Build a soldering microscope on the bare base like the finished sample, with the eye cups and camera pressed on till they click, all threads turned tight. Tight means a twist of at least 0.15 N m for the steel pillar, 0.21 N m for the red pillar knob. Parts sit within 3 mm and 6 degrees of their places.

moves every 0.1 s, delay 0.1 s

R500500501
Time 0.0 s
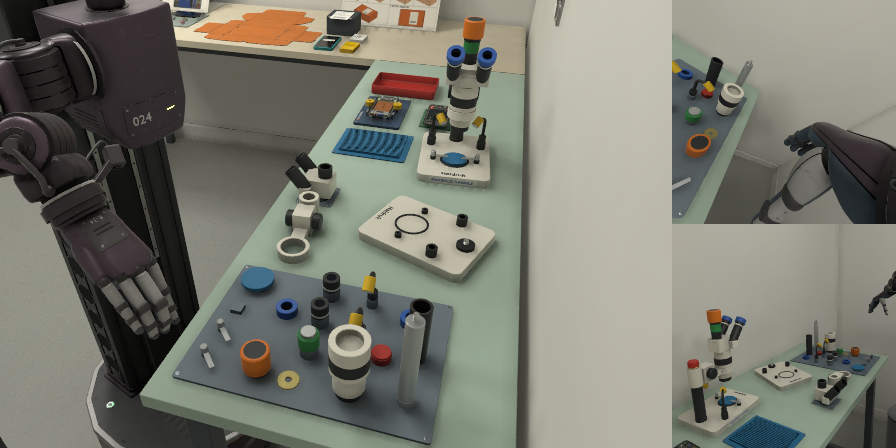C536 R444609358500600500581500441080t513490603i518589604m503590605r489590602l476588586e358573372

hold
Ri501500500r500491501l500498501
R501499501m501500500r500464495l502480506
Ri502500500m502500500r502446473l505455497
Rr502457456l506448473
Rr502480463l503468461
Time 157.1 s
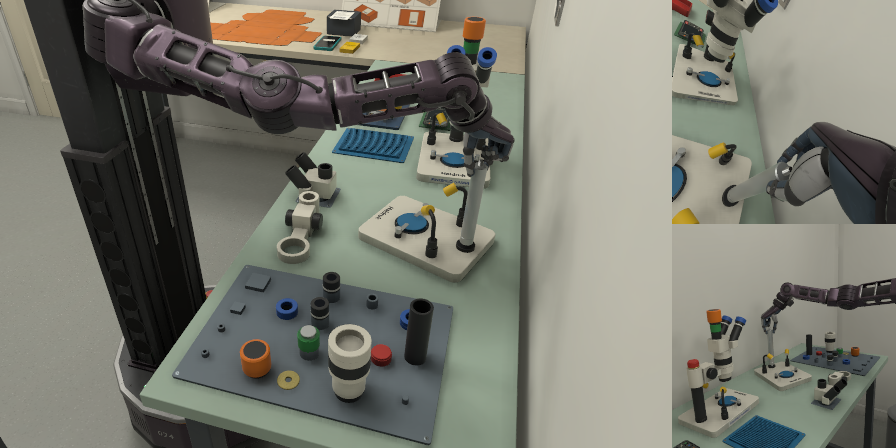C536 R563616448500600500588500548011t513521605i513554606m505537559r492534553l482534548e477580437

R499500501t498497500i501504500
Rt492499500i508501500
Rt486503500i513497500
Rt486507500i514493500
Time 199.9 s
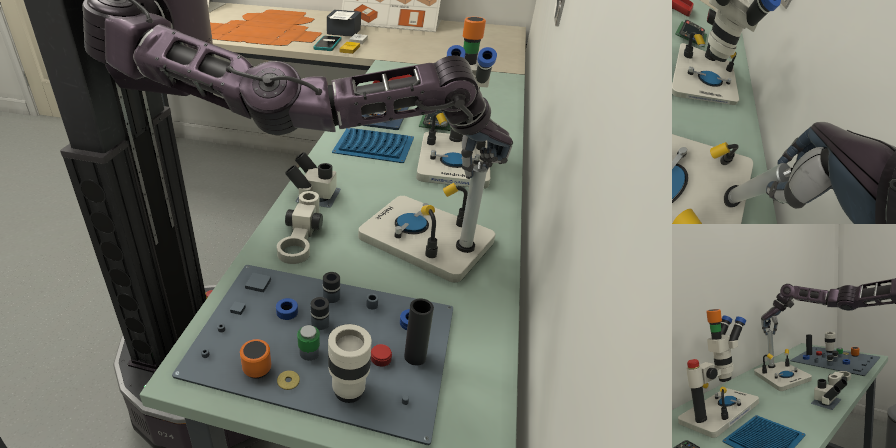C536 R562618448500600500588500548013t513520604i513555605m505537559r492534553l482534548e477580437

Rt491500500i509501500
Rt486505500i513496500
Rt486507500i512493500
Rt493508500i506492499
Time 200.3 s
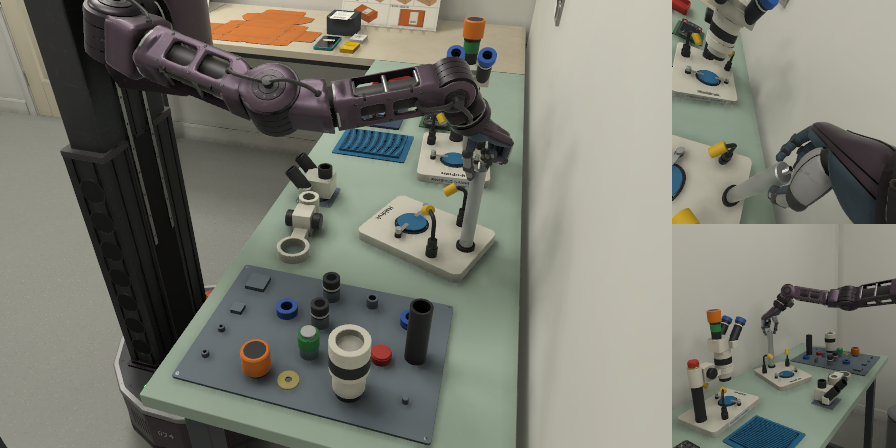C536 R563618448501600500588499547016t506519604i521557605m505537559r492534553l482534548e477581437

Rt502511500i498490498
Rt509513499i493487497
Rt512510499i493490497
Rt512509499
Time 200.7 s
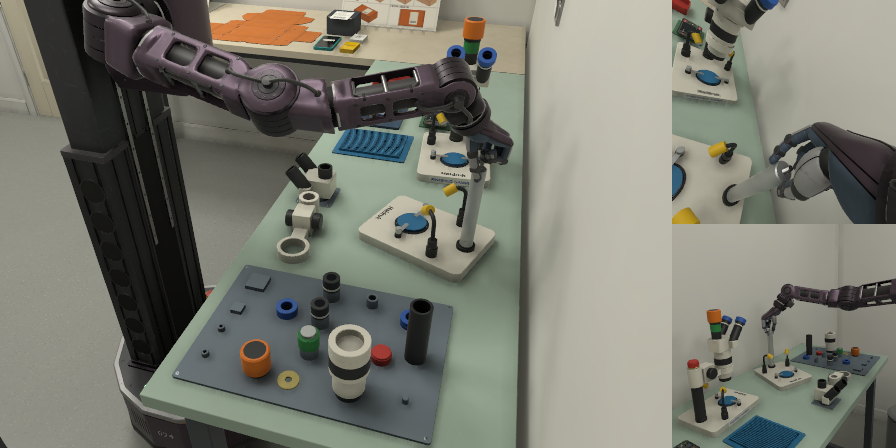C536 R562618448501600500588500547003t500527604i525548605m505537559r492534553l482534548e477581437

hold
Rt512509498i495492496
Rt513510497i494492496
Rt514510497
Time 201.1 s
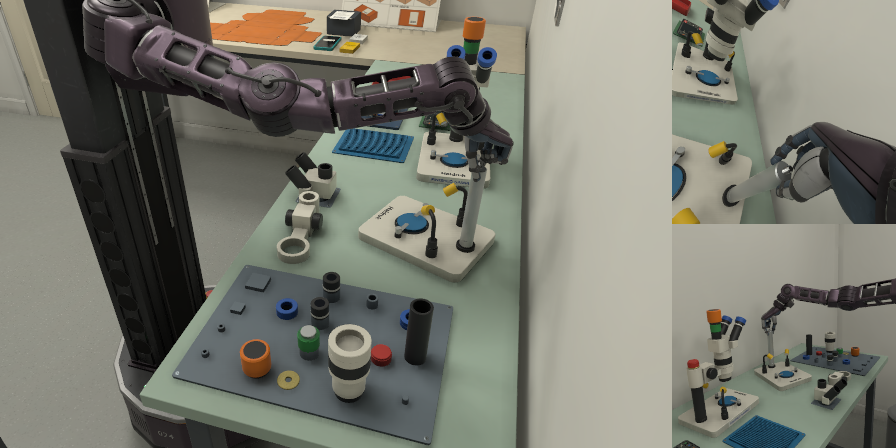C536 R563618448501600500588500547005t501526604i522549605m505537559r492534553l482534548e477581437

Rt515511497i494491496
Rt516512497
hold
Rt513513497i498491497
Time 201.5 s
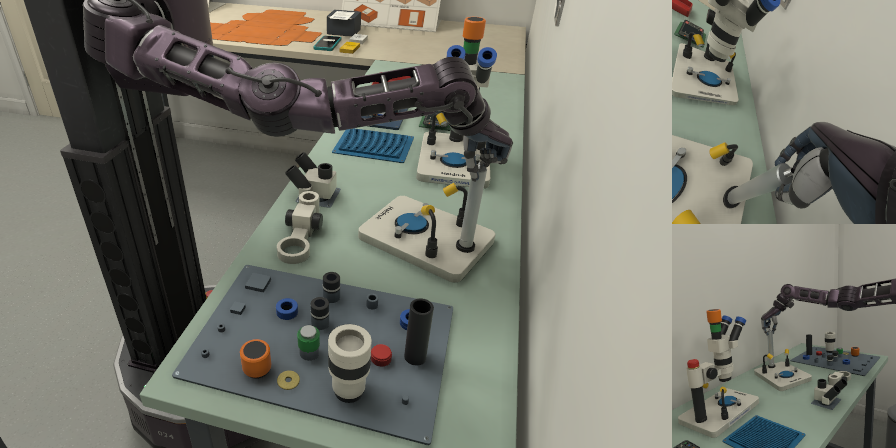C536 R562618449501600500588500548008t501523603i516550605m505537559r492534553l482534548e477581437

Rt513508499i498496499
Rt514500500i497504500
Rt511496501i497508501
Ri498507500
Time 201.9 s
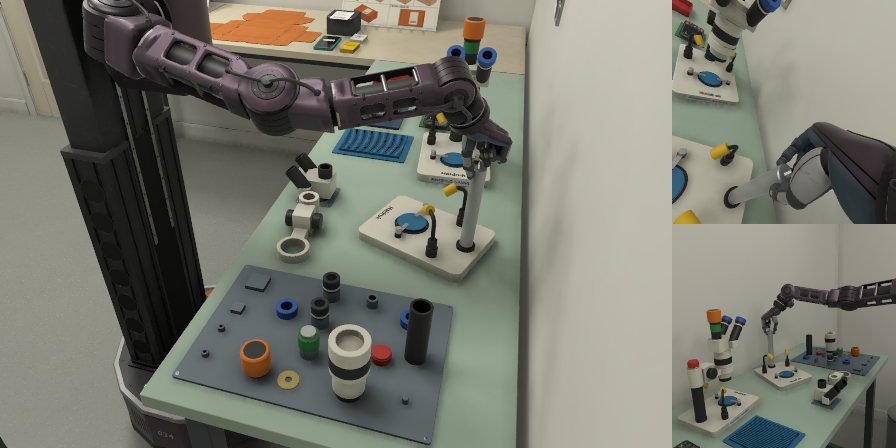C536 R562618449501600500588499548012t511521604i514554605m505537559r492534553l482534548e477581437

hold
Rt499499500
Ri501500500
Rt500501500i501500500
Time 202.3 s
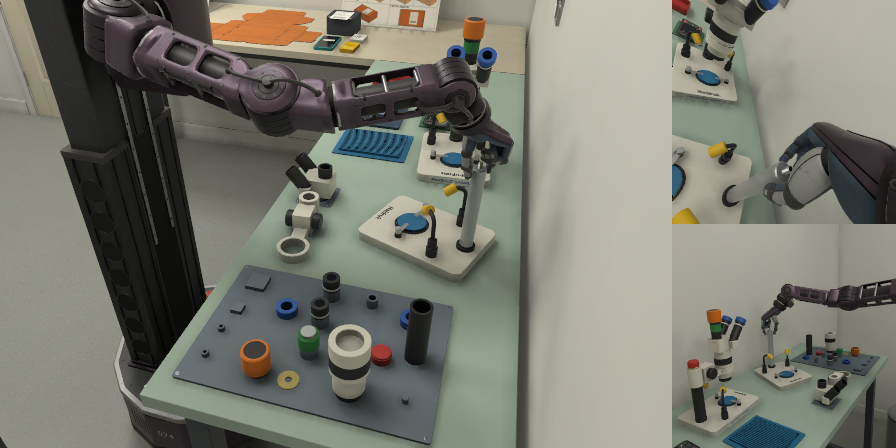C536 R563618448501600500588499547018t514518604i512559605m505537559r492534553l482534548e477581437

Rt500501500i500501500m500500502r500500501l500500501
Rt499501500r500500502l500499502
Rt499499500i499502500
R499497502t499497500i500503500m500500501
R499494502i500503500
R499488501
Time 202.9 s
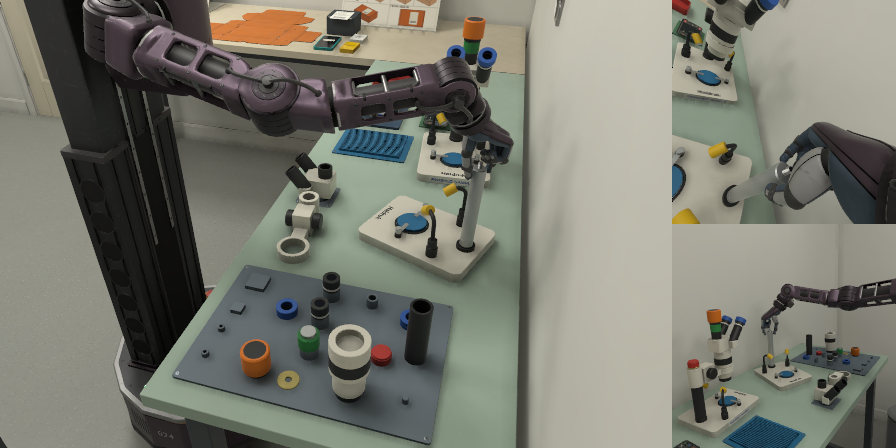C536 R563617448501600500588500547019t513518604i513561605m505537561r492534555l482533550e477581437

R499483501m500499501
R499483501
R499487501
R499492501
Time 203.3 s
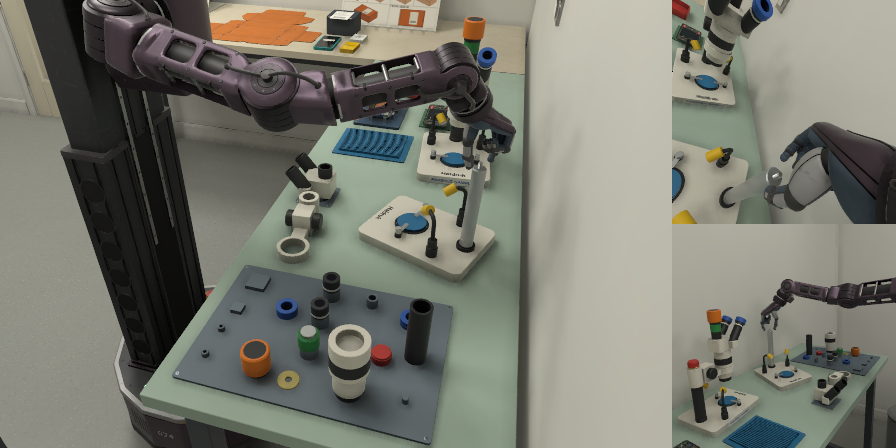C536 R562612448501600500588500547021t512516604i513563605m505536562r492534555l482533550e477578436

hold
hold
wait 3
R500500502
hold
